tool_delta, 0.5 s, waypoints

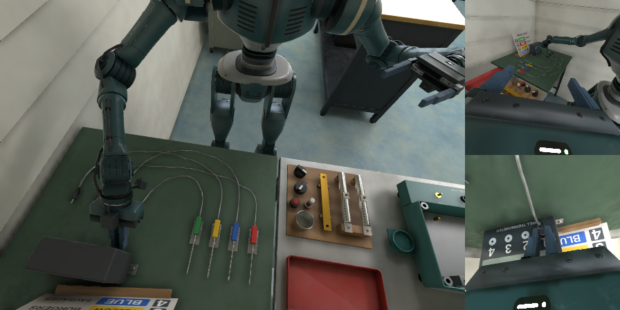R -259 627 101, -10 78 -62, 99 1 -15, 11. L 443 356 422, -92 18 -35, -33 12 94, 110. Base. Camera 675, 5 86 51, 100 -6 0

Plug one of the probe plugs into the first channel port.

R501499499500499500517 L500500500 B500500500
